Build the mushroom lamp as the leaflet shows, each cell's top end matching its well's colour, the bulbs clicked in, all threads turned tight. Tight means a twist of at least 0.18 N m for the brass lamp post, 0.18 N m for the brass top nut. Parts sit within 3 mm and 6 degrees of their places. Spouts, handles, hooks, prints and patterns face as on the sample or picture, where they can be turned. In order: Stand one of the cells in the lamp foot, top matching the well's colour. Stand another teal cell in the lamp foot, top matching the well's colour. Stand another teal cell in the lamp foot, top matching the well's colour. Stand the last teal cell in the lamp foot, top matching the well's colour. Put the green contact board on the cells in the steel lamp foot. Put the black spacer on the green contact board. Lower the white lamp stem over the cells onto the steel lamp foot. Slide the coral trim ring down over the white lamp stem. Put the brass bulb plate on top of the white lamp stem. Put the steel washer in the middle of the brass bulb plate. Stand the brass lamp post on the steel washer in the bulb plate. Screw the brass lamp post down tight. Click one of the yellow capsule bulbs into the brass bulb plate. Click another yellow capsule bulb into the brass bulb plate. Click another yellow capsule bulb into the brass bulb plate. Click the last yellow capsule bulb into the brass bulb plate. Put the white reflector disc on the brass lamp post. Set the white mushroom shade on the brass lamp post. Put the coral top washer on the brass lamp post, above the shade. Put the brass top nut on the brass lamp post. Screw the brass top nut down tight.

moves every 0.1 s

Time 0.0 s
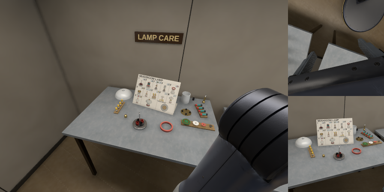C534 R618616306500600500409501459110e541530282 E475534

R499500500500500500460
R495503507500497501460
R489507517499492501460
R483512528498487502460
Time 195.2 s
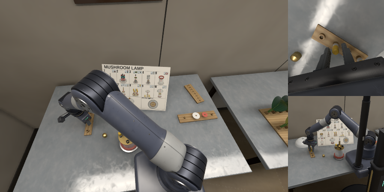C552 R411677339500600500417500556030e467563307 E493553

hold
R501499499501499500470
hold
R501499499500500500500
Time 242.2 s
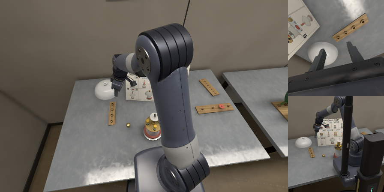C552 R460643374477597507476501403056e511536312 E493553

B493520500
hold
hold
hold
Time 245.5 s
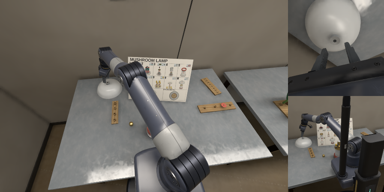C552 R430662416476597506476500403046e487583342 E493553

R501518499
R502514499
R501510500
R501505499
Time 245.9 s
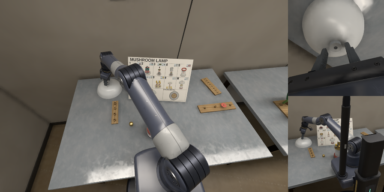C552 R430669416476597506476500403046e487586343 E493553

R501501499
hold
hold
R501499499500500501460
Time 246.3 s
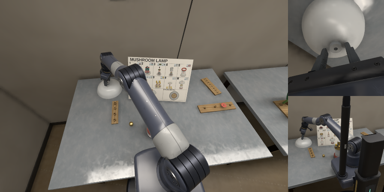C552 R430669416476597506476500403046e487586343 E493553

R501499499500500501460
R501498499500500500460
R501499499500500500465
hold
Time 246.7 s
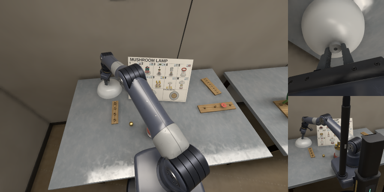C552 R430669416476597506476500403028e487586343 E493553

hold
R501499500
hold
R501497499
R501490499
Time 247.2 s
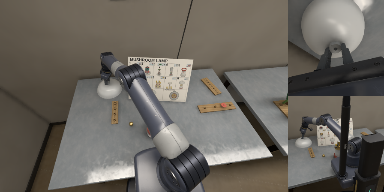C552 R430669416476597506476500403027e487586343 E493553

R501479499
R504466498
R506455496500499500500
R507448496
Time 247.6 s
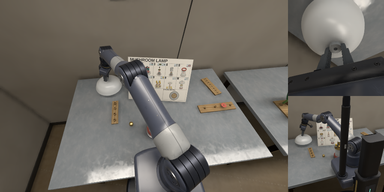C552 R431656415476597506477500403027e489578341 E493553

R507446496500499500500
R508446496500499500500
R509446495500498500500
R512448493500498500500
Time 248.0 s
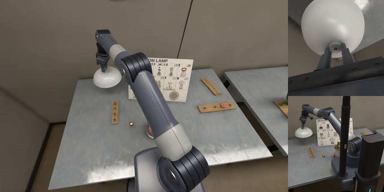C552 R434633414476597505479500402027e492569338 E493553

R516449491500498500500
R522451488500497500500
R527454486500495500500
R531458483500495499500
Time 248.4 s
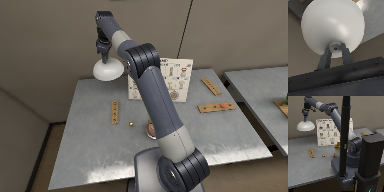C552 R443613409475597504483500401027e498557332 E493553

R533460482500494499500
R536462481500494500500
R537464481500494500500
R539466481500494499500
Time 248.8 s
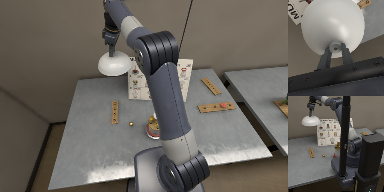C552 R457596402476597503492501400027e508544323 E493553

R540467481500493499500
R542469482500493500500
R543470482499492500500
R544472483499492500500
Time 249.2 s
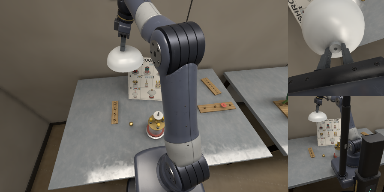C552 R475583394476597500503500400027e517536315 E493553

R545474485500492500500
R547475486500491500500
R548477488500491499500
R549481491500491500500
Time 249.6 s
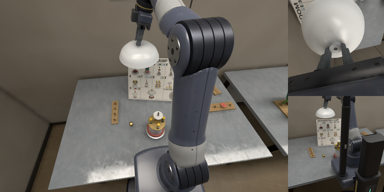C552 R494573388477597496516500401027e525531308 E493553

R552484492500490500500
R553490495500489500500
R551497497500489500500
R549510500500490500500
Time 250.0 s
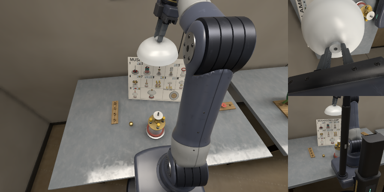C552 R517569386477597493532501405027e532530307 E493553

R545522501500491500500
R533535501499493500500
R521545500500495500500
R511550500500497500500
